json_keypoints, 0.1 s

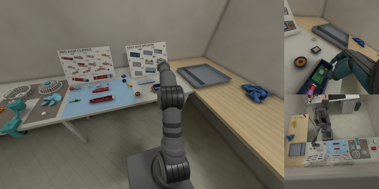R 573 -249 81, 30 1 -95, -3 -100 -2, 14, tips 12 21 105, 13 58 105, 5 37 63. Base. Head -16 44. Camera 19 136 549, 69 -20 -70, -27 -96 0
{"arm": {"points": [536.5, -249.8, 195.5, 573.3, -232.1, 81.3, 572.3, -266.0, 80.8], "thumb": [12.5, 21.0, 104.7], "index": [13.1, 58.2, 105.3], "middle": [5.3, 36.9, 62.6]}, "base": [0.0, 0.0, 0.000], "head": [-0.278, 0.769]}

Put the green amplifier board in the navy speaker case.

{"arm": {"points": [541.6, -248.8, 185.6, 577.3, -231.9, 71.0, 576.0, -266.3, 70.6], "thumb": [12.6, 20.4, 104.8], "index": [13.0, 58.3, 105.3], "middle": [5.3, 37.1, 62.7]}, "base": [0.1, 0.0, 0.000]}
